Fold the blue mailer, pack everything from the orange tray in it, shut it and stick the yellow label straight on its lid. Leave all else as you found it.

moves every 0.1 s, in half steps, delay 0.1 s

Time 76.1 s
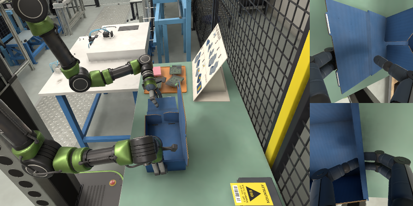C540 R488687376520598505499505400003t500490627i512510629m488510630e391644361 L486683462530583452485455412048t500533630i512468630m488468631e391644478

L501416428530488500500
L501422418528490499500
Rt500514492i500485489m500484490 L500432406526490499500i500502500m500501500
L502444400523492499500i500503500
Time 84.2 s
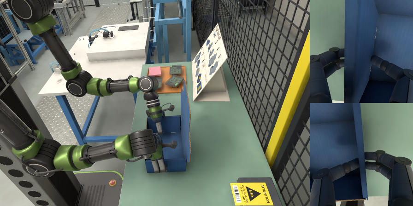C540 R488686377521598499499499400003t500491627i512512630m488512631e391644362 L490694432521598503499503400033t500526630i512476630m488476631e394644468

L498502509488502499500t500498499i500501500m500501500
L498502509487504501500t500489495i500505498m500505498
L498502509487502501500t500482490i500510495m500510495
L500502510486502499500t500481488i500512493m500513493
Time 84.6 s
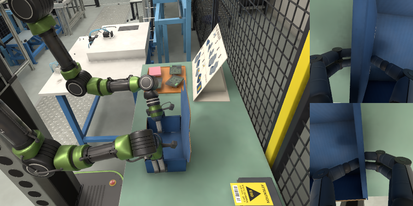C540 R488686377521598499499499400003t500492627i512512631m488512631e391644362 L490695433521598497498498400027t500524629i512480630m488480630e393644469

L499502512486502499500t500483490i500510495m500511494
L499502512486504499500t500483491i500512496m500512495
Rt500516487i500487493m500485492 L497500510484504501500t500487493m500511497
L497500508487504501500t500491497i500509498m500510498
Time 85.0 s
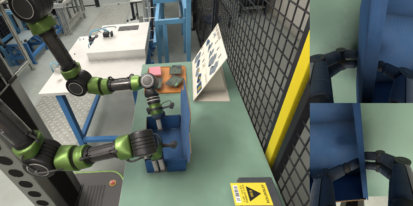C540 R488686377521598499499499400003t500491627i512512631m488512631e391644362 L490695435521597490496491400007t500512623i512488626m488488626e393644470

L498498506490502500500t500490496i500509497m500510497
L498500503497500500500t500488494i500510496m500510496
L499500502512498501500t500487493i500510496m500511495
L499502502526494499500t500486492i500511495
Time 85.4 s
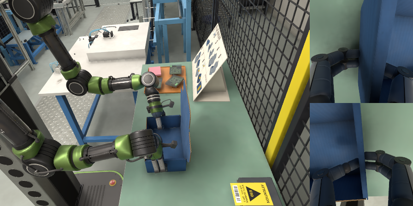C540 R488686377521598499499500400003t500491627i512512631m488512631e391644362 L490695435520597485495485401006t500513626i512490628m488490628e393644471

L499500502536492499500m500511494
L499500502536492499500i500511494m500511494
hold
hold
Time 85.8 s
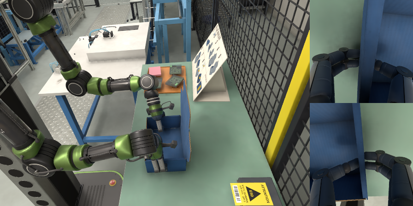C540 R488686377521598499499499400003t500491627i512512631m488512631e391644362 L490696436521598501498501400004t500512626i512491629m488491629e393644469

hold
L498500503503500500500
hold
Lt500488494i500511493m500511493
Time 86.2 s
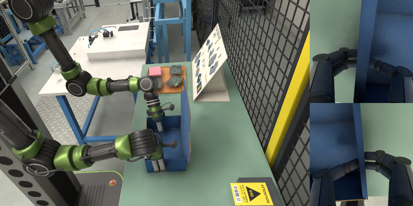C540 R488686377521598499499499400003t500491627i512512631m488512631e391644362 L490696436521598506500506400003t500511625i512491629m488491629e394644469

hold
L498498503498500499500t500492496i500508495m500508495
L498498503496500499500t500498499i500502499m500502499
L499496502492502501500t500501500i500499500m500499500
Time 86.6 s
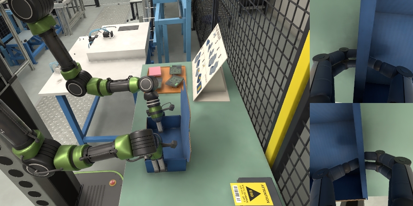C540 R488686377521598499499499400003t500491627i512512631m488512631e391644362 L490696436521598507499507400004t500511626i512491629m488491629e394644469

L499494502490502500500t500502500i500498500m500498500
L499490502489502502500t500503500i500496500m500496500
L499478502t500505500i500493500m500493500
L497470500t500509502i500491501m500490501
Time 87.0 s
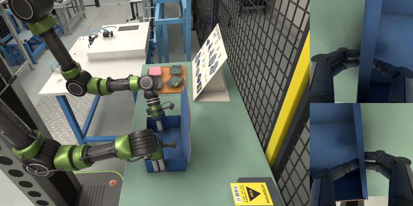C540 R488686377521598499499499400003t500491627i512512631m488512631e391644362 L490695436521598502499502400009t500515626i512489629m488489629e393644469

L497474500t500510503i500492501
L497484500498500499500t500505502m500495501
Lt500500501
hold
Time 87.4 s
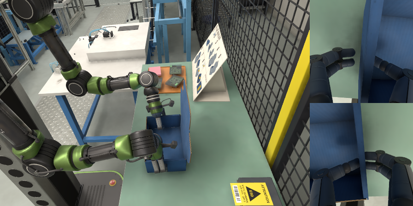C540 R488686377521598499499500400003t500492626i512512631m488512631e391644362 L490691436520598500498500400028t500525629i512479630m488479630e394644469

Lm500499500
hold
Rt500511491i500491496m500490495 L498488499t500501500i500498500m500498500
Rt500503498i500498499m500497499 L497456500
Rt500499500i500501500m500501500 L497424498m500499500
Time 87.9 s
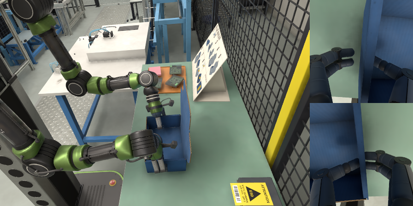C540 R488686377521598499499500400003t500491626i512512631m488512631e391644362 L490691436521598499498500400028t500523629i512478630m488478631e393644469

Rt500498500i500502500m500502500 L494408491501498506500
R497500500t500497500i500503500m500503500 L488414479501498513500
Rt500495500i500505500m500505500 L486438462501498526500
Rt500488501i500510500m500510499 L484468454501500528500
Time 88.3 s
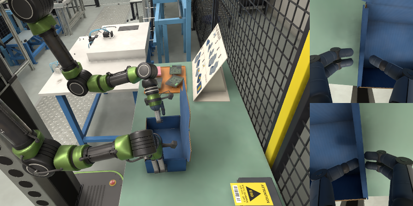C540 R488686377521598500499500400009t500488627i512514631m488514632e391644362 L489679435519598500499500400030t500524629i512477630m488477631e396643469

Rt500489502i500508500m500508499 L489504464501500523500
Rt500493502i500505500 L493530480
L496542492
L496540499
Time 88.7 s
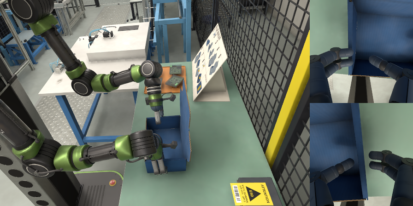C540 R488686377521598500499500400029t500477629i512523631m488523631e391644362 L487677429506600500499500400030t500524629i512477630m488477631e402642466

L496534499i500500501
L496530499499500502500
Li500499503m500498505
Li500499504m500498506
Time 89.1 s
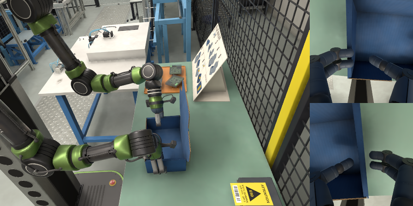C540 R488686377521598500499500400030t500476629i512523631m488523631e391644362 L487679429506600501499501400029t500524629i512478628m488478626e402641466

Lm500498507
Li500499505
Lm500497508
Li500498505m500497508
Li500498506m500496509
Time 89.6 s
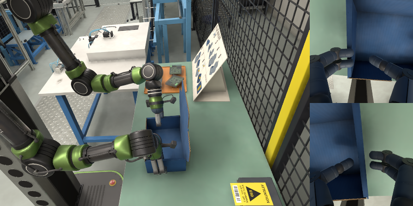C540 R488686377521598500499500400030t500476629i512523631m488523631e391644362 L487679429506600502499502400029t500524629i512478629m488478627e403641466

hold
hold
Lm500495508
R503500500 Li500498504m500495508
R506500499
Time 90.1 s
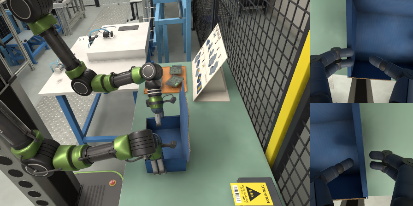C540 R488686377521598500499500400030t500476629i512523631m488523631e391644362 L487678429506600502499502400029t500524629i512477631m488478629e403641466

Li500497504
Lm500494508
hold
Lm500494509
hold
Lt500502501i500495504m500492509
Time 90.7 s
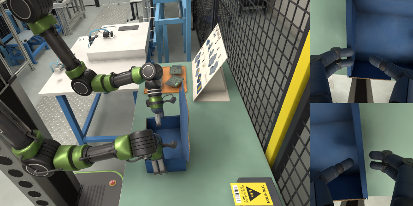C540 R488686377521598500499500400030t500476629i512523631m488523631e391644362 L487678429506600502499502400030t500524629i512477631m488478630e403641466

R501470498 L494502508494498501500t500510502i500485504m500481509
R499426494 L490462517496494499500t500518513i500472514m500467517
R491404468500500490500 L487444548497482498500t500521515i500462516m500461517
R477410433500500480500 L485446584498468496500t500526511i500466508m500461508
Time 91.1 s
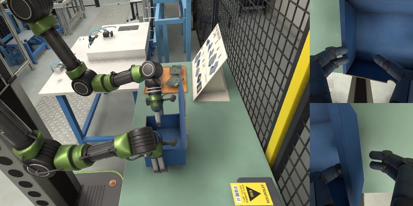C540 R489680376521598500499500400032t500475630i512523631m488523631e392644362 L487675429505600501501501400061t500537638i512458642m488462643e403641466

R463432395500498470500 L486460614499458494500t500518505i500488502m500473501
R454448377501498466500 L487474625502452494500i500502500m500498499
R453460368499498464500 L498488630502452494500i500506500m500508500
R457466366497498463500 L510496634505452494500m500509500
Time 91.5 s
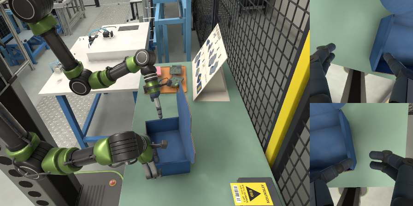C540 R484669361536593501500501400030t500476630i512523631m488523631e385645360 L485669446508600502523501403104t500559646i512439647m488436647e397643470

R467474396497498470500 L527500639505452494500i500502500
R480484436499500482500 L538502640505454494500
R490492473 L547502639504458495500
L552502638504460495500
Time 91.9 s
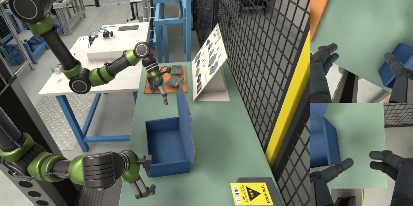C540 R479665345550587501501500400030t500476630i512523631m488523631e378646361 L490669468509599506547501412100t500559646i512442647m488442647e395644474

L558502637504460495500
L556502636504460495500
L556502636504460495500
L556502636505462494500
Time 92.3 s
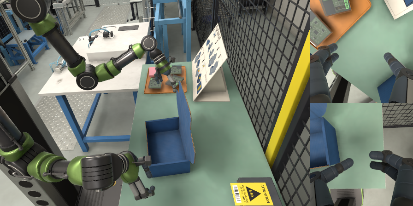C540 R479665345550587500500500400030t500476630i512523631m488523631e377646361 L499670490510599509565501424100t500559646i512442647m488442647e401642478

L556506636505464494500
L552514635504466495500
L540536631502472497500
L523558624502482497500
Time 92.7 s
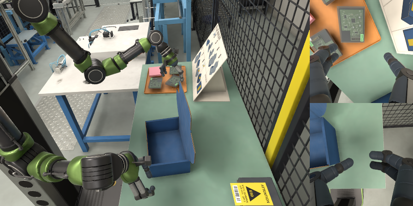C540 R479665345550587500500500400030t500476630i512523631m488523631e377646361 L508671511510599513579500438100t500559646i512442647m488442647e409638485

L510558594
L501540556
hold
hold
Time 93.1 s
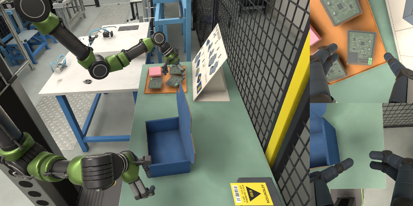C540 R479665345550587500500500400030t500476630i512523631m488523631e377646361 L510679526510599514582500443100t500559646i512442647m488442647e413636491

hold
hold
hold
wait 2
R496498499
